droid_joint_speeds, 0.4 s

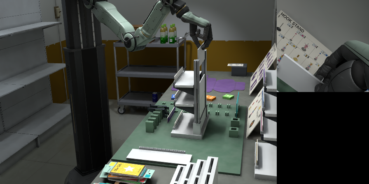R joints -4 53 83 22 -99 -25, 788 145 419, 7 3 -100, 77 63 8, 0, tips 20 46 148, 30 65 150, 9 64 150, -13 52 67. Torso joints 717. Base. Camera 1916 -996 705, -79 54 -30, 58 81 -5

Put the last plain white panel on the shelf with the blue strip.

[0.00, -0.20, -0.04, 0.01, 0.22, -0.11, 1.00, 0.000, 0.000, 0.000, 0.000, 0.000, 0.000, 0.000, 0.000, 0.000, 0.000, 0.000, 0.000, 0.000, 0.000, 0.000, 0.000]
